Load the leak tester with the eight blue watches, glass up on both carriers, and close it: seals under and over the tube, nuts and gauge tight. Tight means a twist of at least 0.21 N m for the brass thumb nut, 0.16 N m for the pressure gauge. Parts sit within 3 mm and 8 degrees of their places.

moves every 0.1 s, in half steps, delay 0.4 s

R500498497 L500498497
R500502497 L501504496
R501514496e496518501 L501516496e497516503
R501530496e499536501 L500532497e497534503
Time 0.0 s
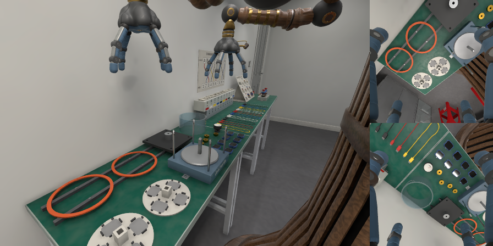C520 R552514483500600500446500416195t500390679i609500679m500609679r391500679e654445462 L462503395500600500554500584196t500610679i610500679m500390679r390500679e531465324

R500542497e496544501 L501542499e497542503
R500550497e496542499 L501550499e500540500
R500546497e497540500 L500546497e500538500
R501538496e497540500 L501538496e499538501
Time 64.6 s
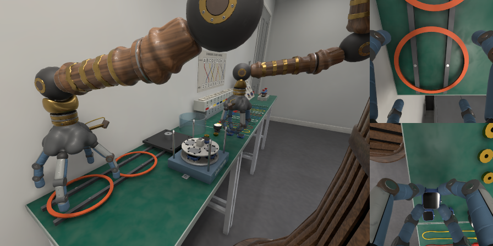C520 R557576443499600500482500598043t500469678i531500678m501532678r468499678e657485416 L418583351500600500598500521190t500604679i605500679m500395679r396500679e512482318

R410444434500498500500e408518475
R410446432e403514470
R409456430500498500500i490499495m500490496e400510464
R407470432e400504461
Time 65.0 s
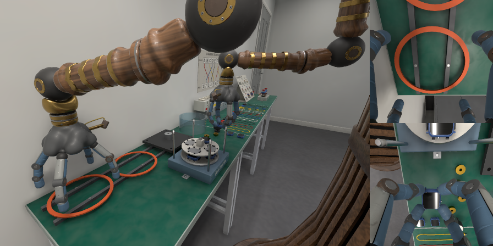C520 R539565430499600500482500598043t500469678i531500678m501532678r468499678e645489413 L418583351500600500598500521190t500604679i605500679m500395679r396500679e512482318

R417496439500498500500
R432520451
R456544464
R475558480
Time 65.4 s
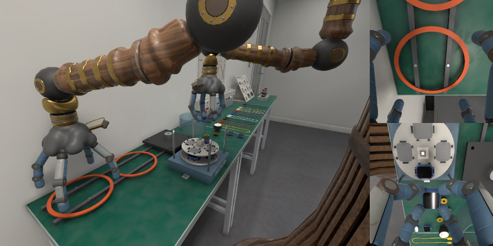C520 R518554415499600500480500598043t500469678i531500678m501532678r468499678e625492407 L418583351500600500598500521190t500604679i605500679m500395679r396500679e512482318

R490552493
R499534499
R504516501
hold
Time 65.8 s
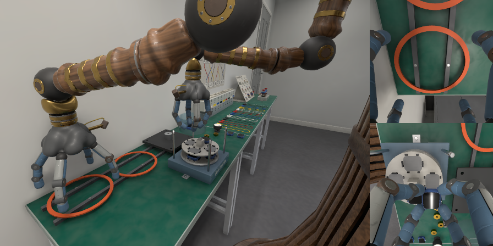C520 R504563404501600500480500598043t500469678i531499678m501532678r468499678e608491400 L417584351500600500598500521190t500604679i605500679m500395679r396500679e512482318

hold
hold
hold
hold
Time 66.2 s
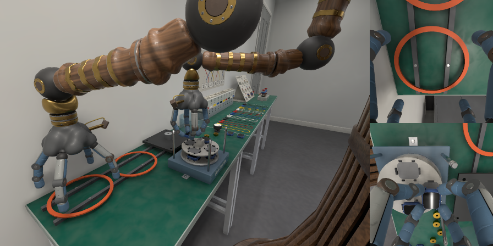C520 R503568404500600500480500598043t500469678i531499678m501532678r468499678e608491400 L418584351500600500598500521190t500604679i605500679m500395679r396500679e512482318

R504498501
hold
R504500501
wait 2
R503508500500498500500
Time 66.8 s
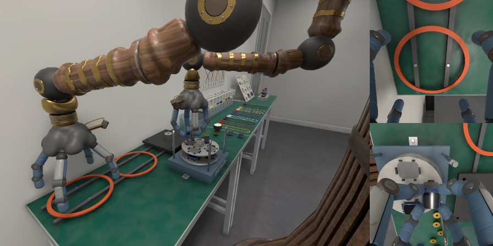C520 R504568404499600500479500598043t500469678i531499678m501532678r468499678e608491400 L418584351500600500598500521190t500604679i605500679m500395679r396500679e512482318

R503520500
R501526499
R501526499500498500500i490498496m500491497r510500496
R503520500
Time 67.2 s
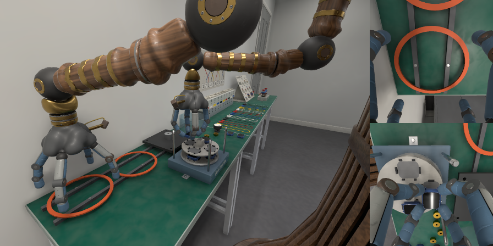C520 R504569404500600500479500598043t500469678i531499678m501532678r468499678e608491400 L418584351500600500598500521190t500604679i605500679m500395679r396500679e512482318

R503510500
hold
R503500500
hold
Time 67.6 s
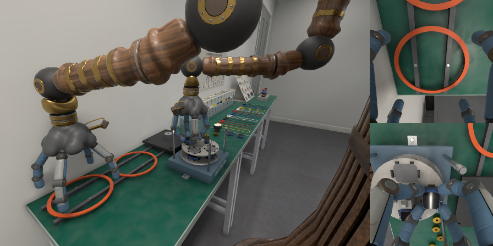C520 R503574404500600500478500597043t500469678i531499678m501531678r468499678e607491399 L418584351500600500598500521190t500604679i605500679m500395679r396500679e512482318

hold
Rt500505498i492499497m500493497r507500497
R504498501t500502499i497500499m500498499r503500499
Rt500499500i501500500m500501500r499500500
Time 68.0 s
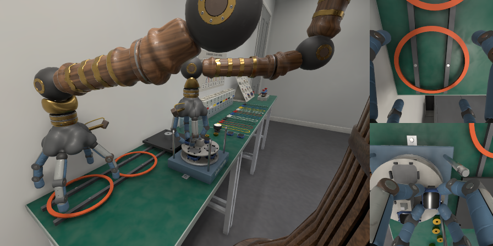C520 R503575404500600500478500597043t500469678i531499678m501531678r468499678e607491399 L418584351500600500598500521190t500604679i605500679m500395679r396500679e512482318

R503498500t500499500i501500500m500501500r499500500
R503496500t500498500i502500500m500502500r498500500
R503494500
R501482501
R501464501t500499500i502500500m499502500r498501500
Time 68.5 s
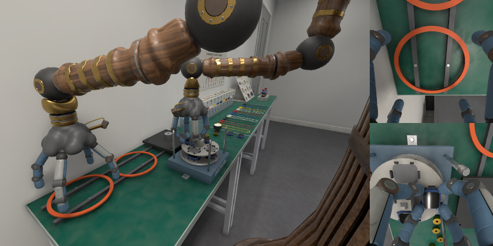C520 R504575404500600500478500597046t500467678i533499678m502533678r467498678e608491399 L418584351500600500598500521190t500604679i605500679m500395679r396500679e512482318

R504432501t500498500
R508408506t500498501m499502501r498501501
R520404520499498499500i501501501
R535416538
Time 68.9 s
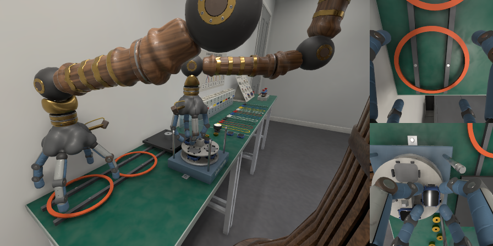C520 R503570404500600500478500597049t500466678i534499678m501534678r466499678e608491400 L418584351500600500598500521190t500604679i605500679m500395679r396500679e512482318

R555448561500498497500i501501500
R569482578
R579512588500498500500e559502529
R583532592500496500500e566498530
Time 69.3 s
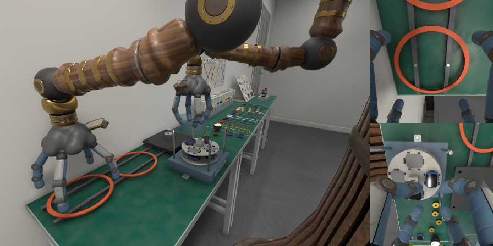C520 R507550409499600500477500597053t500464679i536500679m500536679r463499679e612492401 L418584351500600500598500521190t500604679i605500679m500395679r396500679e512482318

R581546591e562496526
R580554587501498499500e556494520
R577558584500496500500
R577558584500496500500
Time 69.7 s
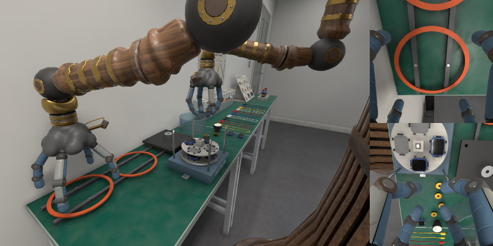C520 R524552427500600500474500597053t500464679i537500679m500537679r463499679e626492407 L418584351500600500598500521190t500604679i605500679m500395679r396500679e512482318

R579558583
R576558583501498501500e534492512
R576558583501496501500e528492511
R574556581e518496507
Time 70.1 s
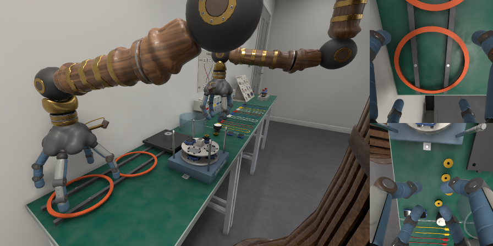C520 R541565447500600499472501596053t500464679i537500679m500537679r463499679e639490411 L418583351500600500598500521190t500604679i605500679m500395679r396500679e512482318

R565548571e508498506
R553540557
R538528538503498500500
R522516523
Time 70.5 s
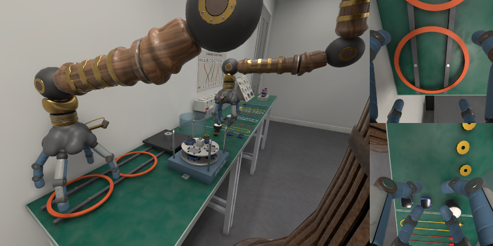C520 R557578465500600499470501595053t500464679i537500679m500537679r463499679e645489413 L418583351500600500598500521190t500604679i605500679m500395679r396500679e512482318

R510504510
R504500501
hold
hold
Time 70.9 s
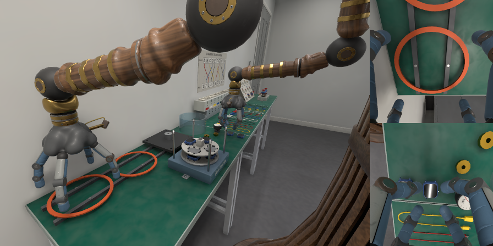C520 R566585475500600499469501595053t500464679i537500679m500537679r463500679e646488413 L418583352500600500598500521190t500604679i605500679m500395679r396500679e512482318

hold
hold
R500498497
R499498496
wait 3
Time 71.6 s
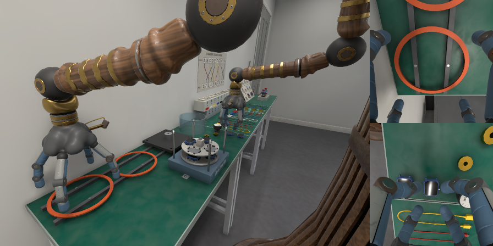C520 R566585476500600500469500595053t500464679i537500679m500537679r463500679e646488413 L418583351500600500598500521190t500604679i605500679m500395679r396500679e512482318

R504512499
R504528499
R503538497
R500542497
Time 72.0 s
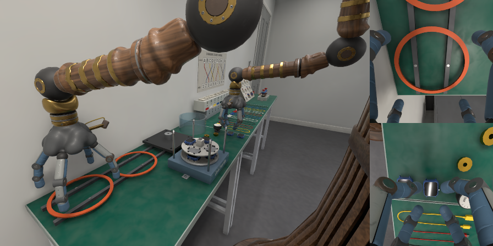C520 R566585475500600500469500595053t500464679i537500679m500537679r463500679e646488413 L418583351500600500598500521190t500604679i605500679m500395679r396500679e512482318

R501532499
R501518499t500503500i498500500m500496500r503500500
R501512499t500508500i492500500m500491500r509500500
R501510499t500511500i489500500m500489500r511500500
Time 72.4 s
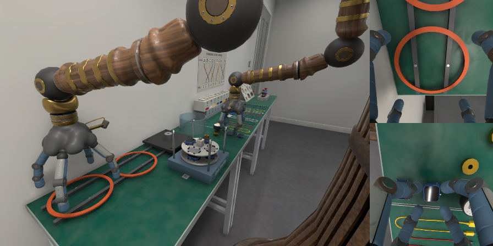C520 R566592475500600500469500595053t500464679i537500679m500537679r463500679e644489413 L418583351500600500598500521190t500604679i605500679m500395679r396500679e512482318

Rt500505500i490500500m500494500r506501500
Rt500502498i497500498m499495497r504501497
Rt500505496i492499495m500490494r509501495
R503510497497502500500t500509495i488499493m500485493r515500493
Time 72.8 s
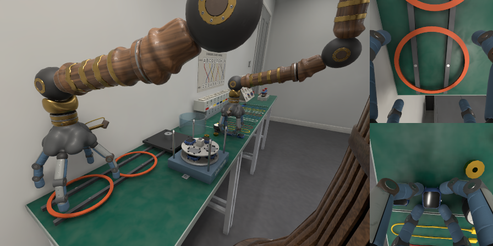C520 R566596476500600501469499595045t500469680i533500680m501533680r467499680e642489412 L418583351500600500598500521190t500604679i605500679m500395679r396500679e512482318

Rt500510496i487499494m500485494
Rt500509496
hold
hold
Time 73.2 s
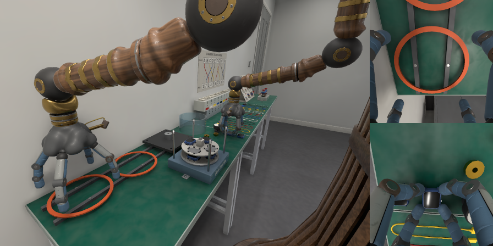C520 R566596475500600500469500595044t500469679i532501679m500532679r468500679e641489412 L418584351500600500598500521190t500604679i605500679m500395679r396500679e512482318

hold
R503504497
R503488497e507498507
R501464493500496500500
R494430486500488500500
R486408474499482501500
R468408450497472500500
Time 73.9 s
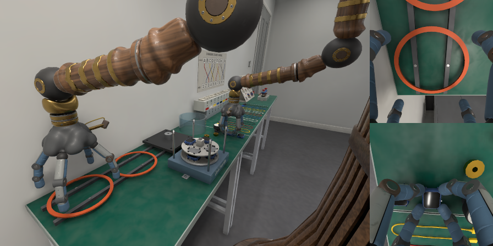C520 R566596475500600500470500595042t500470678i532501678m501532679r469499679e642489413 L418584351500600500598500521190t500604679i605500679m500395679r396500679e512482318

R452418426499464499500e507496513
R440436411499458499500e497498517
R433452401499454499500e482502513
R430466395500450500500e467508507
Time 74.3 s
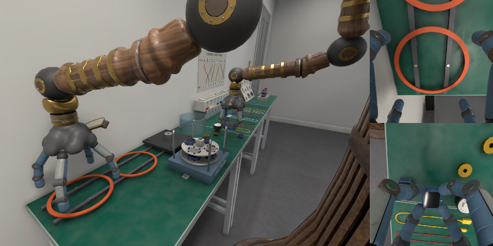C520 R565583472499600500462499593042t500470678i532501678m501532679r469499679e648488414 L418583351500600500598500521190t500604679i605500679m500395679r396500679e512482318

R429474393500446500500e459510504
R429478393497446500500e448512498
R431480393497446500500e441512491
R431480393500446500500e435512483
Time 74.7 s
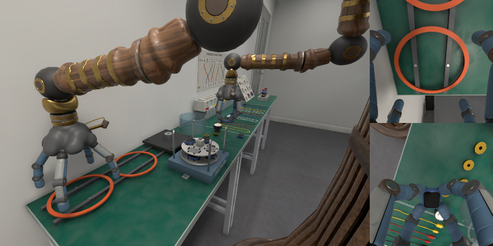C520 R550567451500600500431500573042t500470678i532501678m501532679r469499679e648487417 L418583351500600500598500521190t500604679i605500679m500395679r396500679e512482318

R430478395500446500500i487498494r513501494e429512474
R430480395497450500500
R430482395499454501500
R431488396499458501500
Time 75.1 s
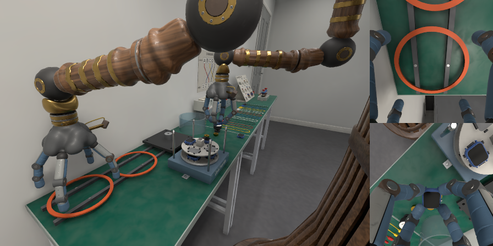C520 R534562427500600500407500538042t500470678i532501678m501532679r469499679e636490416 L418583351500600500598500521190t500604679i605500679m500395679r396500679e512482318

R437498402500464500500
R451520422500474500500
R466540449499482501500
R483540474500488503500
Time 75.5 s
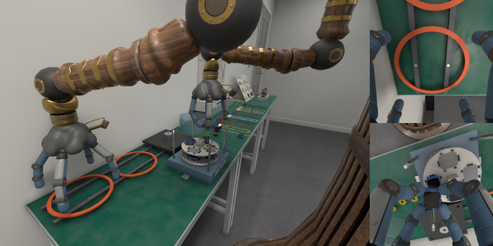C520 R518559404500600500400500500042t500469678i532500678m501531679r469499679e620492407 L418583351500600500598500521190t500604679i605500679m500395679r396500679e512482318

R497530491500494503500
R504516501
hold
hold
